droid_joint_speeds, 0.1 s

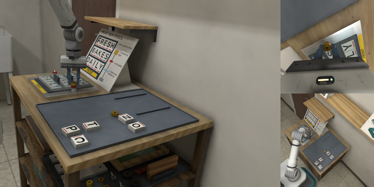R joints -31 44 100 0 37 144, 537 284 59, 0 0 -100, -92 40 0, 27. Torso joints 546. Base. Camera 72 -747 434, 61 71 -35, 78 -62 9

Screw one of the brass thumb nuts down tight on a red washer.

[0.00, 0.00, 0.00, 0.00, 0.01, 0.54, 0.84, 0.000, 0.000, 0.000, 0.00]
